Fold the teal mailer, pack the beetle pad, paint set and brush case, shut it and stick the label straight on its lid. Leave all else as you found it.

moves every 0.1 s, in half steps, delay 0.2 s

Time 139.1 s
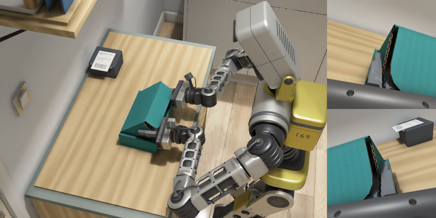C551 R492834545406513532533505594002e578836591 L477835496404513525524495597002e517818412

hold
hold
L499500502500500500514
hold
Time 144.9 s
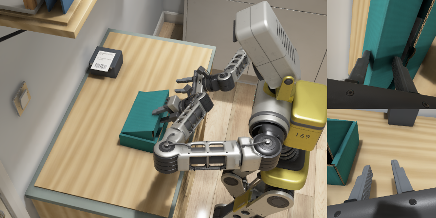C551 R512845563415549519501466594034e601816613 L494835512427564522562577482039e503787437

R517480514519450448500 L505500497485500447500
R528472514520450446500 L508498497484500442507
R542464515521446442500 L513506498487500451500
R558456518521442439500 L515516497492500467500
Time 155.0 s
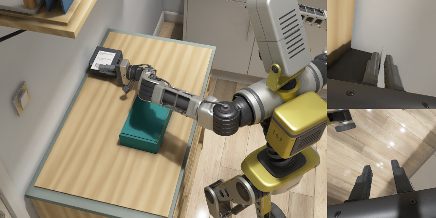C551 R616827596500600500449500586034e685792591 L431842585403507524494400502007e489796513

hold
hold
hold
hold
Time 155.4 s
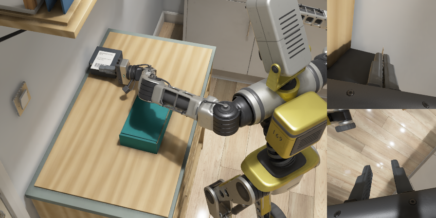C551 R616827596500600500449500586034e685792591 L431842585403506524494400501001e489796513

hold
hold
L502502501
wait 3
L503492500
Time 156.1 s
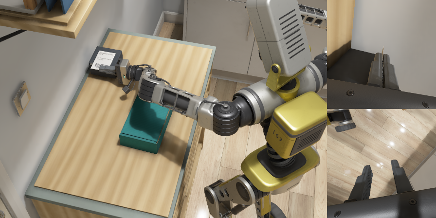C551 R616827596500600500449500586034e685792591 L431842585403506524494400501001e489796513

L503484500
L503470500
L501458498
L498446499
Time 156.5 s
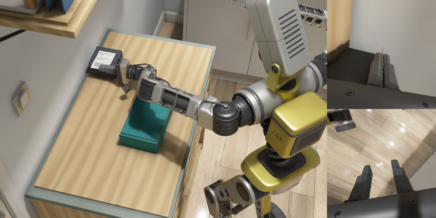C551 R616827596500600500449500586034e685792591 L431840585403506524494400501000e488794512

L497444500
L498444499
L500450500
L500468500
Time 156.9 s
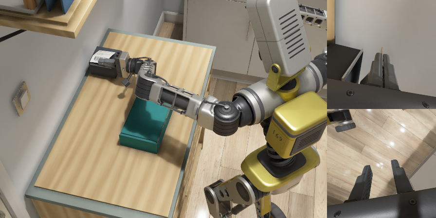C551 R616827596500600500449500586034e685792591 L431828585403507525494400502000e485786509

hold
hold
hold
R477498512 L531500503500508500500
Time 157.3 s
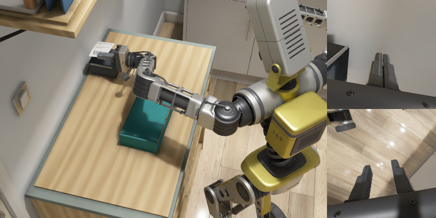C551 R616827596500600500449500586034e685792591 L431823585403507525494400502000e485784508

R451496523e454500526 L566498507500516500500
R427496532e430490535 L596496509500522500500
R415494540500502500500e419480536 L617494511500528500500
R410494543e413480530 L627492512500530500500e500478494
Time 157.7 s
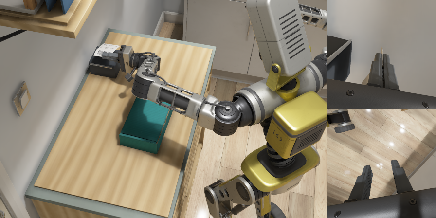C551 R609826599500600500449500586034e676791596 L440823585405507532494400502000e483782506

R410492543e412470525 L628492511500530500500
R408494545502502501500e413476518 L630492512500530500500
R411494542e410484512 L628494511500530500500
R426496534 L630494512502530501500
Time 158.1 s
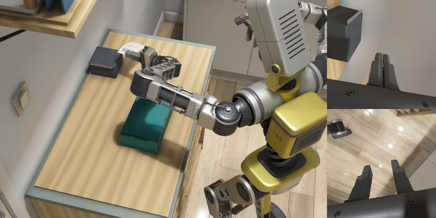C551 R590825609501600500450501586034e657786602 L468821587415507552494400504000e484778506

R447496525 L631496510499530502500
R473496513 L631492510499532502500
R492500503 L631492510500532500500
L631494510500530500500
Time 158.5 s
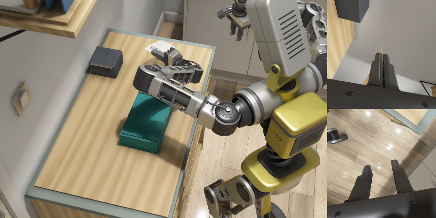C551 R576824616500600500450500587034e645784603 L499819589431507572495400505000e488778513

R500502500500502500500 L627494509500528500500
L603496507500524500500
R500500500500500500500 L574496503500518500500
L538498501500510500500
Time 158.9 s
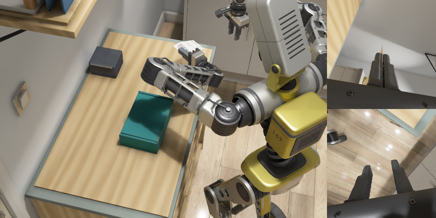C551 R576824616500600500451500587034e645785603 L523818590445507584496400506000e495779522

hold
L502500501
hold
hold
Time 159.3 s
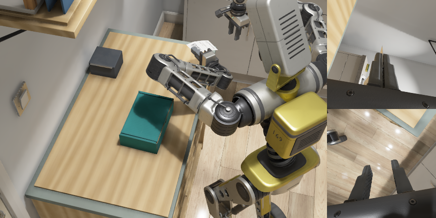C551 R576824616500600500451500587034e645785603 L530818590451507587497400506000e497779524

hold
hold
R502500501
hold
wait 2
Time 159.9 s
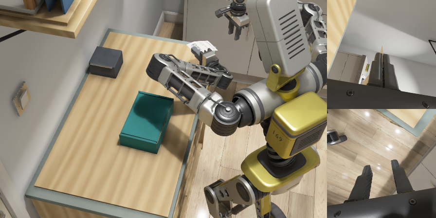C551 R576824616500600500451500587034e645785603 L530818590451507587497400506000e497779524

B500500503
B500500511
B500500522
R498500499 L498500499 B500500534
B500500545
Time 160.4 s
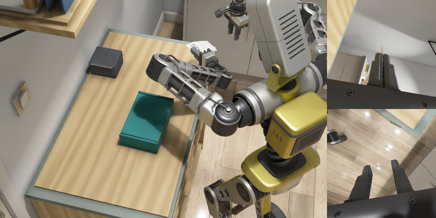C551 R573824616500600500449500586034e641785604 L528818588449507586497400506000e496779521

R498500499 L497500497 B500500554
R498500499 B500500562
R498500499 B500500569
R498500499 B500500575
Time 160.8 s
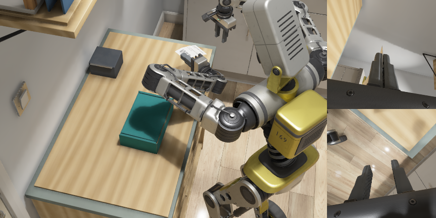C551 R553824609500600500435500576034e623785608 L512818574435507576496400506000e492779503

B500500578
B500500579
L500500500 B500500578
B500500575
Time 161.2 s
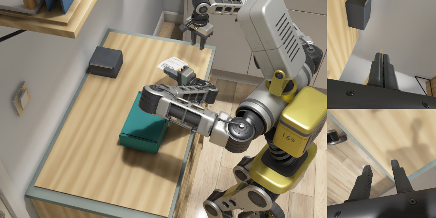C551 R529824596500600500421500562034e595785609 L497818554422507562495400505000e492779477

B500500571
B500500565
B500500558
B500500549
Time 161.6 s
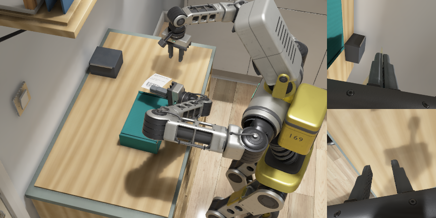C551 R508824577500600500410500543034e569785605 L485818529410507543494400503000e497779453

B500500539
R502500501 L500500503 B500500528
B500500516
R502500504 L500500503
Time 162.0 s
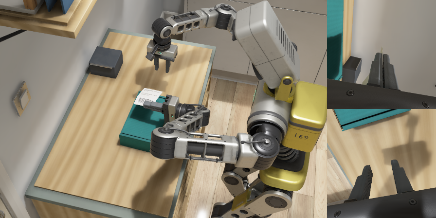C551 R497824563500600500405500530034e556785600 L481818512405507530493400502000e502779441

hold
hold
hold
hold
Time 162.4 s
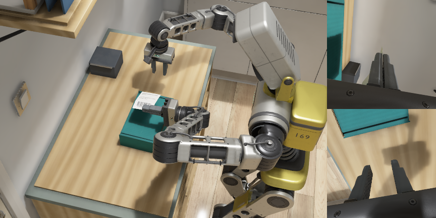C551 R496824562500600500404500529034e555785600 L481818511404507528493400502000e503779440

R496506483 L500554497
R490512462 L498602496
R485520444 L498594493
R481522436 L500556494
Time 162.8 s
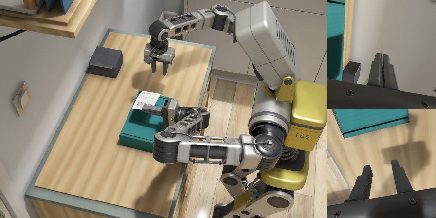C551 R495825559500600500404500529034e553785598 L481825510404507528493400502000e502785442

R482524432 L500532494
R481524430 L500526497
R481524430 L500518497
R482524432 L501512498
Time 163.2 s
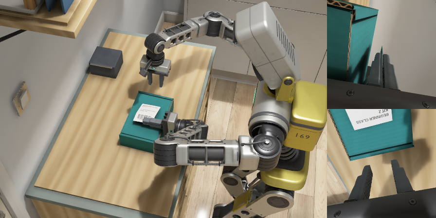C551 R491830545500600500404500528034e545788588 L480837509404507528493400502000e503791443

R485520444
R489514461
R496506480 L499500502
R500502494
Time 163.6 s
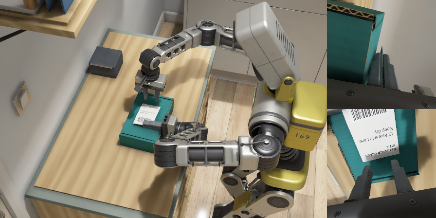C551 R487835532500600500404500528034e540790579 L480839509404507528493400502000e503792444

hold
R500500500
R497502500
R485520503
R475540505e495506488
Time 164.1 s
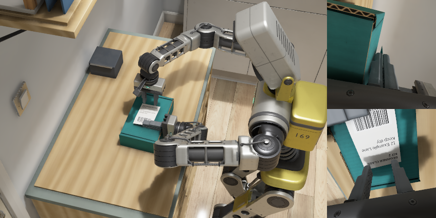C551 R486835531500600500404500529034e540790578 L480839509404507528493400502000e503792444

R480540504e498512490
R493524502e500510497
R500516500
R502514501
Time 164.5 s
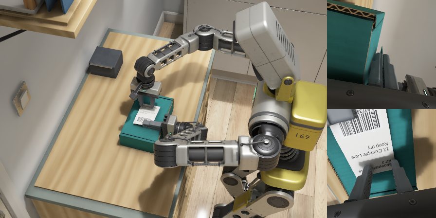C551 R483842532500600500404500528034e539792576 L480839509404507528493400502000e503792444

hold
R499512502
hold
L498500499501500498511
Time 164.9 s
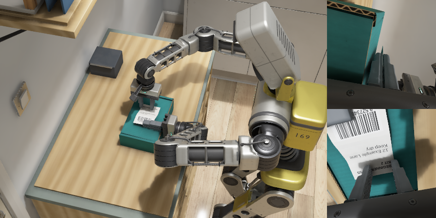C551 R483843532500600500404500528034e539792577 L480839509404507529494400502001e503792444

L500496497
L498494496
L494496476
L485498447e501498440
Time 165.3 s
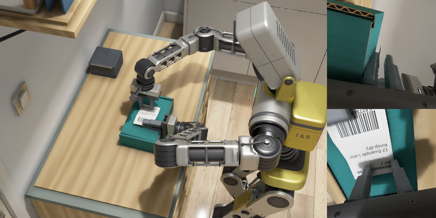C551 R483843532500600500404500528034e539792577 L480839509404507529493400502012e503792443

L472500407498500493500e508484393
L467504382495500488500e519468368
R502502501 L477524417498500490500e520496406
R500494497 L492548472e516546461
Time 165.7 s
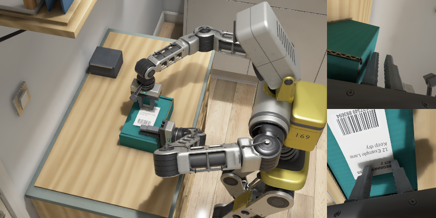C551 R483843532499600500404499528034e539792577 L476838494405510528490401503012e504788423

R491490468 L500546506e508554491
R483490437 L504526511e506540502
R487502444 L503510508500500500500e502518504
R493512475 Le500506503
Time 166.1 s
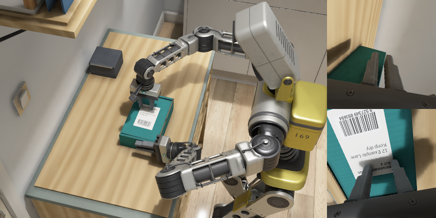C551 R482842527500600500404500529034e537791571 L474846488405514528487401504012e506796418

R497514497
R500510500
R500510500
R500510497
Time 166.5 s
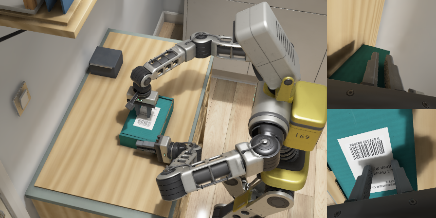C551 R480843522500600500404500529034e536792568 L475846489405514528487401504012e506797418

R498510487
R494510474
R490510460
R489510448
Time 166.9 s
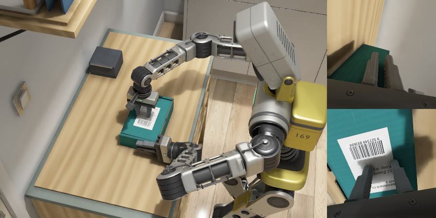C551 R480843521499600501404499529034e535792566 L475846489405514528487401504012e506797418

R490510447
R492510451
R496510465
R500510479
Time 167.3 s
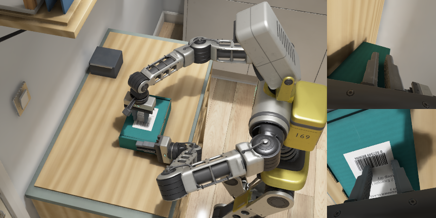C551 R477843514499600502405499530034e533791557 L474847488405514527487401504012e507797418

hold
hold
R502500494
R504492495497496497500
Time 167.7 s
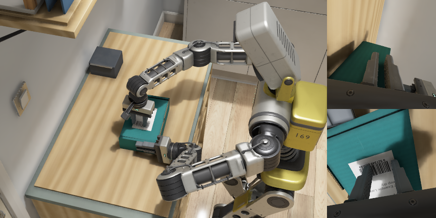C551 R476843511499600502405499530034e533791555 L474847488405514527487401504012e507797418

R509490489498490499500
R516494482498486499500
R513504485500490500500
R505512494500496500500
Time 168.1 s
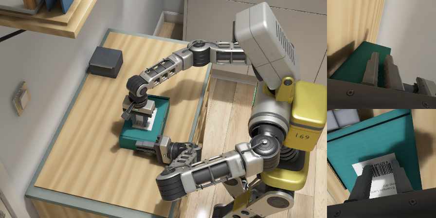C551 R478842509500600500403500525034e533791555 L474847489405514528487401504012e506797418

R500512500
R500510500
hold
hold
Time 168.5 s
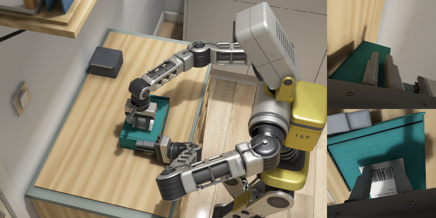C551 R479843507500600500402500522034e533792555 L474846489405514528487401504012e506797418

hold
R502480501 L494492479
R505454507498500499526e498468511 L491478455500500500540
R516434530e503464539 L492454435500500500540e531468418
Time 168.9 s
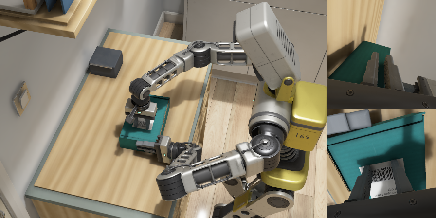C551 R479842508500600500402500522034e533791555 L474846487405514528487401504012e507796417

R533434557 L498436432500500500540e545464402
R543450579 L501424435500500500513
R549464590 L501420440
R552474595 L502436452
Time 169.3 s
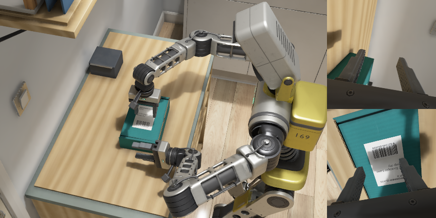C551 R485829518499600500402500522060e536785569 L473833474405514528486401504060e515788398

R552476595501500498500e545492595 L502454467
R552476595e553476588 L502476483
R551476591e559476585 L500492494
R541482575e552488566
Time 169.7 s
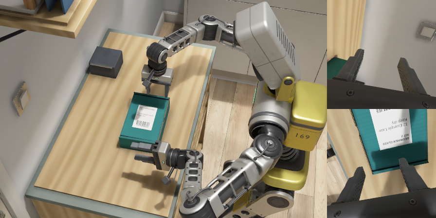C551 R497823538499600500402499522060e546783589 L473823466405514528486401504060e524782386

R529488555e537494543
R516494527
R505496510
hold
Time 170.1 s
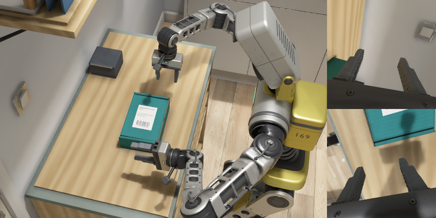C551 R504820550500600500402500522060e554781599 L473823466405514528487401504060e524782386

hold
hold
hold
hold
